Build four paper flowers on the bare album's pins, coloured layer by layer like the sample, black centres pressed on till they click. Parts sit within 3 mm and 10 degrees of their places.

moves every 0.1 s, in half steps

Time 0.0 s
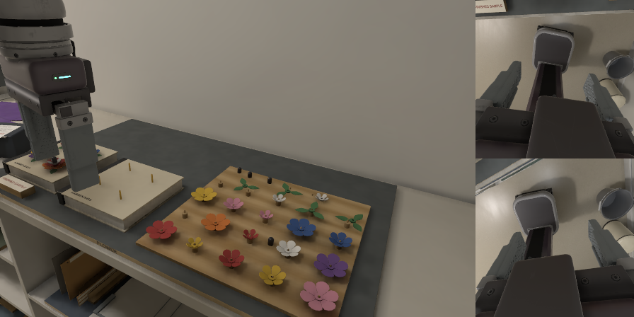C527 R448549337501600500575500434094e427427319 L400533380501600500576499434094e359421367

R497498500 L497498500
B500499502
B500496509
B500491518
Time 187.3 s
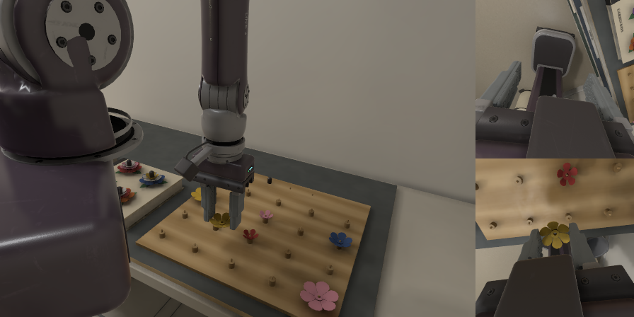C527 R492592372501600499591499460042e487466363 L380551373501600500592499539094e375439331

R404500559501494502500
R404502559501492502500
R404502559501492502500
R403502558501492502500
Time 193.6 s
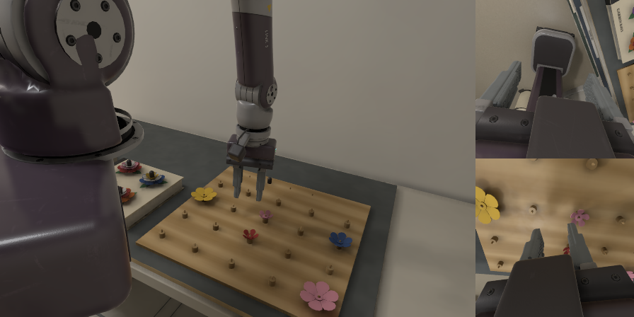C527 R509599401499600500598501482038e494475382 L380551373501600500592499539094e375439331

R568520483
R546514487
R522508493
R508500497500500497500
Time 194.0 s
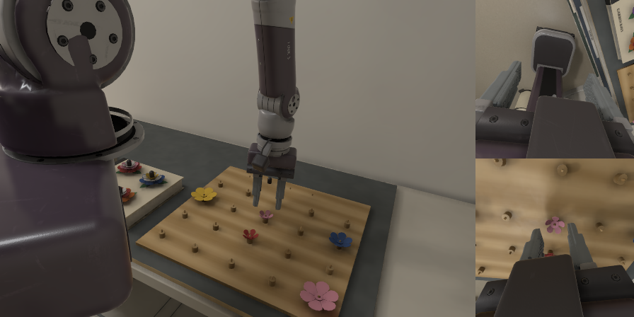C527 R518601399499600500598501482038e501479379 L380551373501600500592499539094e375439331

R500498497
hold
hold
hold
R499506498
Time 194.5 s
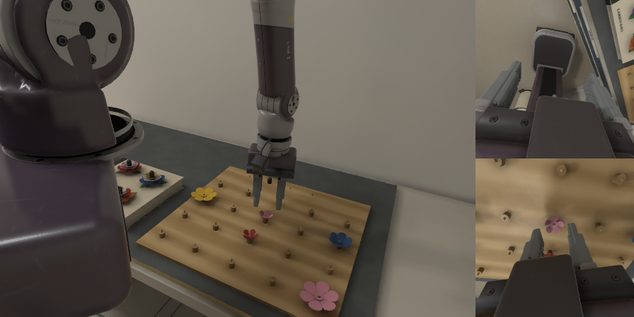C527 R518601399500600500598500482038e501479379 L380551373501600500592499539094e375439331

R499516498
R499520498
R499518498
R498516497
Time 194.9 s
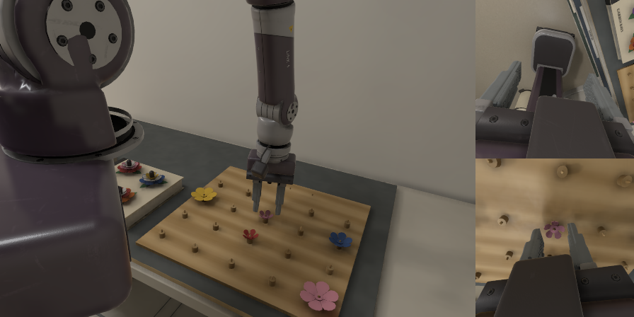C527 R518605399500600500598500482038e502483380 L380551373501600500592499539094e375439331

R499514498
R499510498
R499508498
hold
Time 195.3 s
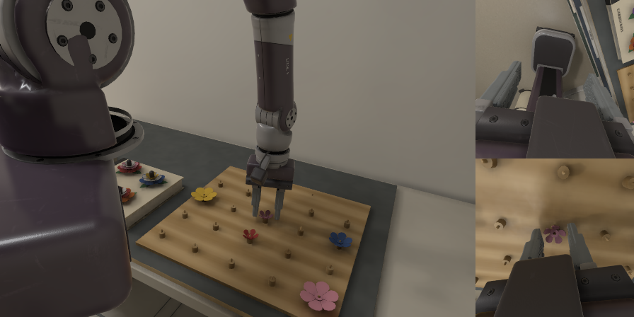C527 R518608399500600500598500482038e503485381 L380551373501600500592499539094e375439331

hold
R499498496500500500496
hold
hold
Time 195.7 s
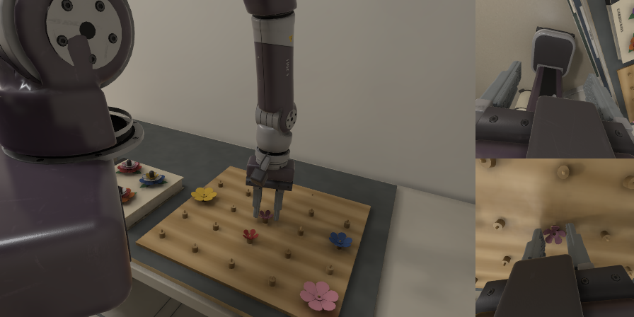C527 R518609399500600500598500482034e503485381 L380551373501600500592499539094e375439331

R499496498
hold
hold
R499498498
R499498498502500499497
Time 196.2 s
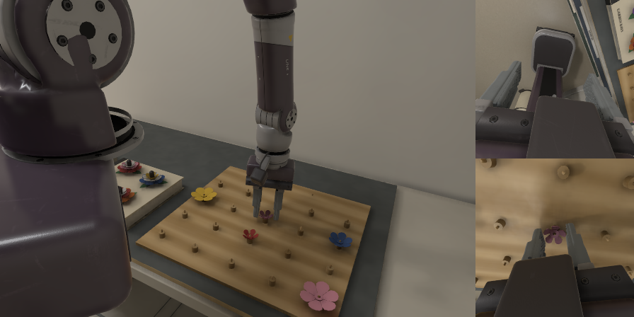C527 R518608399500600500598500482033e503485381 L380551373501600500592499539094e375439331

hold
R499498498500500500500
hold
hold
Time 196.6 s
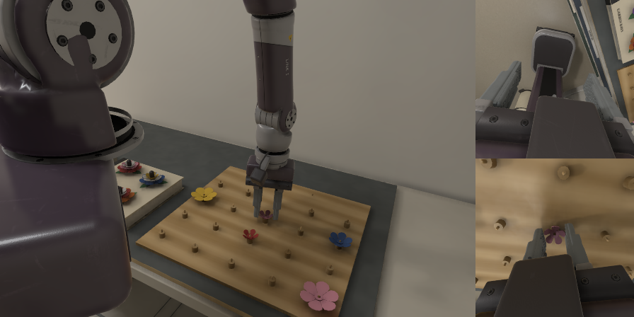C527 R518608399500600500598500482031e503485381 L380551373501600500592499539094e375439331

hold
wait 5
R499482496
R498464497
R494444499500502500500
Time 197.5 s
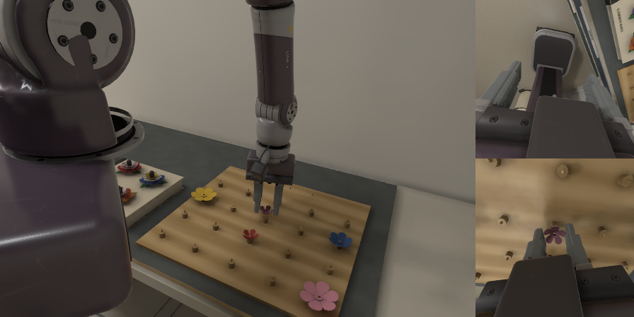C527 R517604399500600500598500482031e502482380 L380551373501600500592499539094e375439331

R484432502500506500500
R453438508500510500500
R421454516500512500500
R402476520500512500500
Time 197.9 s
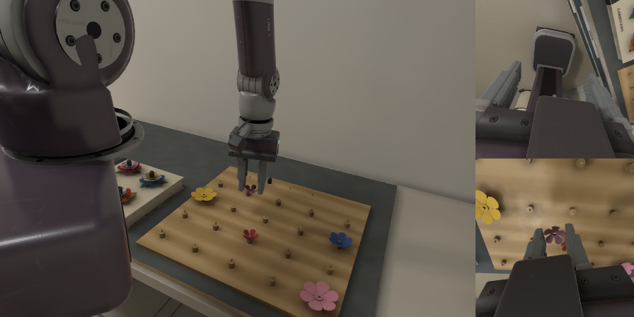C527 R506593402501600500597499475031e494471380 L380551373501600500592499539094e375439331

R396490522498512501500
R394498524498512501500
R393498522501512502500
R392500521501512502500
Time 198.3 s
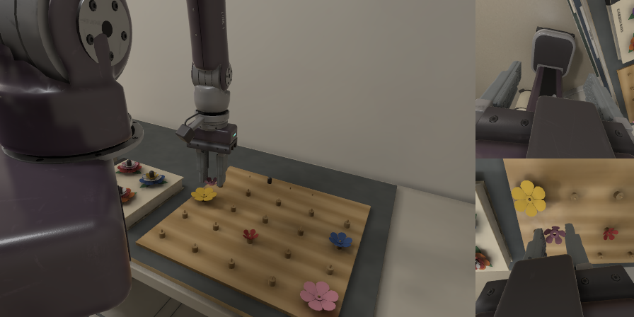C527 R484592407501600500594499467031e479469385 L380552373501600500592499539094e375439331

R393498522501512502500
R393498522501512502500
R393498522501512502500
R393500522500512500500
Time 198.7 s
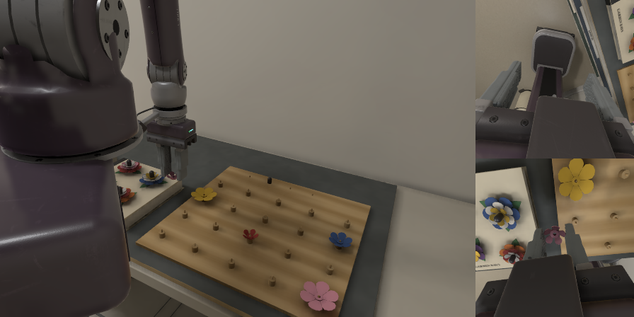C527 R462592412501600500591499458031e463469389 L380551373501600500592499539094e375439331

R392500523500512500500
R393500522500512503500
R393500522500512503500
R394502524501512502500
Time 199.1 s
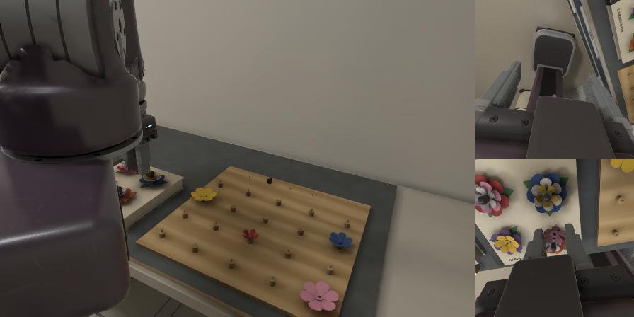C527 R440592417501600500587499451031e447471390 L380551373501600500592499539094e375439331

R394506524501512502500
R405510521501512502500
R417512517501512502500
R436512512501510502500
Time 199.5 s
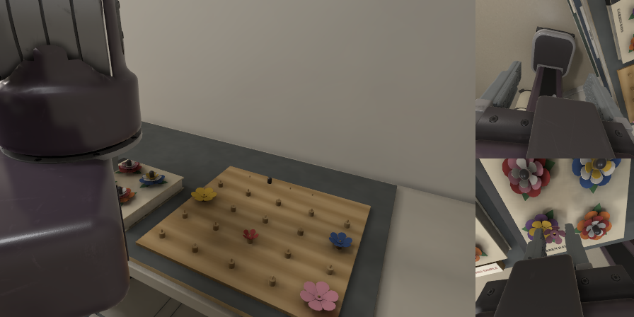C527 R421594421501600500582499443031e434475390 L380551373501600500592499539094e375439331

R455510507501508502500
R478506504
hold
R499498498
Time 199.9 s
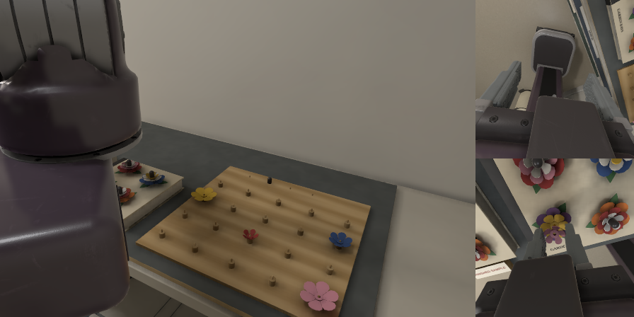C527 R417596422501600500581499441031e430478390 L380551373501600500592499539094e375439331

hold
hold
R499502498
R499506498
R500508497
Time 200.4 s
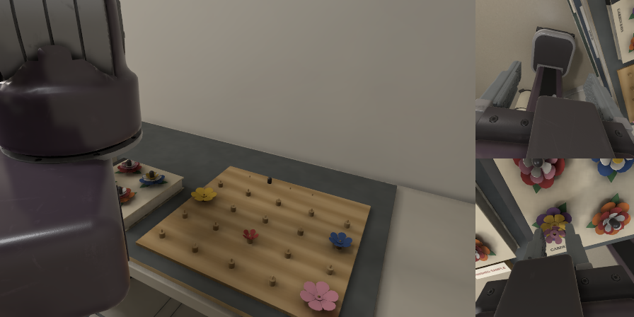C527 R417597422501600500581500441031e430478391 L380551373501600500592499539094e375439331

R500510497
R500508497
R500508497
R500508500
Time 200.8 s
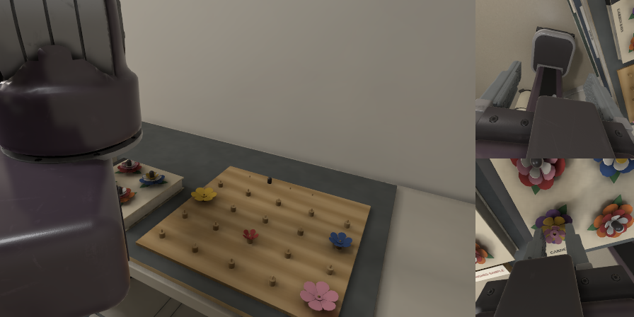C527 R417599422501600500581500441031e430480391 L380551373501600500592499539094e375439331

R502508499
R500506497
R500506497
hold
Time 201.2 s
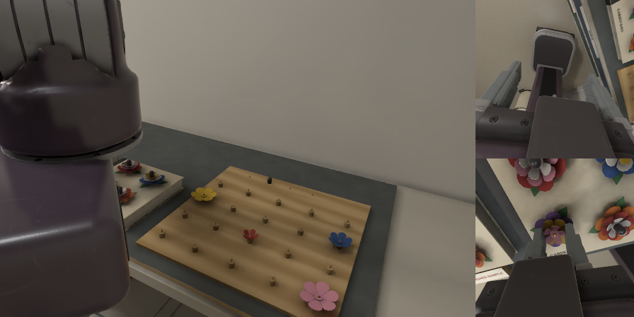C527 R417601422501600500581500441031e430482392 L380551373501600500592499539094e375439331

R499500498
hold
hold
R500498497500500500507
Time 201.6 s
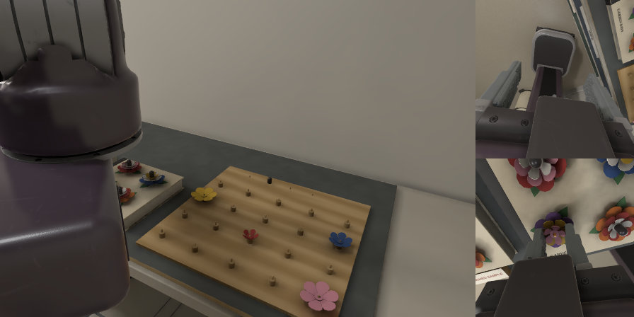C527 R417601422501600500581500441032e430482392 L380551373501600500592499539094e375439331

hold
hold
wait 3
R502480499
R507464499501500502482
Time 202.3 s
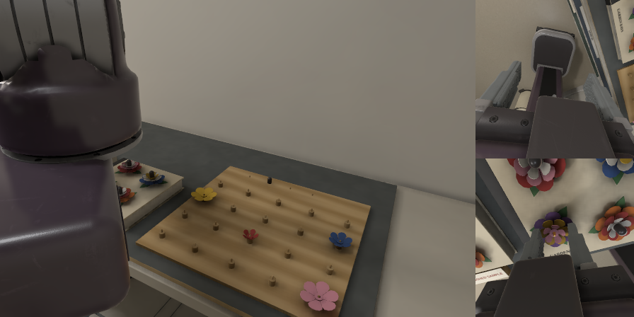C527 R417600422501600500581500441038e430481391 L380552373501600500592499539094e375439331

R530458502501504502500
R556462507500508500500
R582476515499512498500
R598490518499514498500
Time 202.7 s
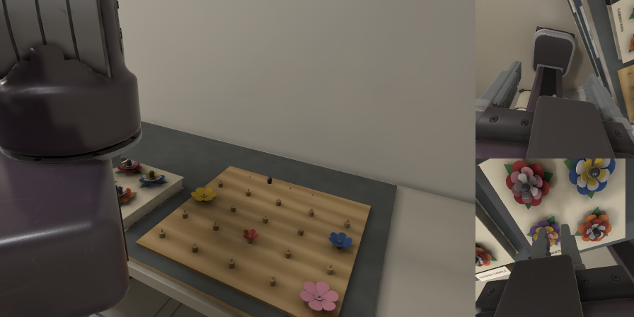C527 R428592424500600500578500437020e438474391 L380551373501600500592499539094e375439331

R605498517500514500500
R606500519500514500500
R606500519500516500500
R606498519500516497500
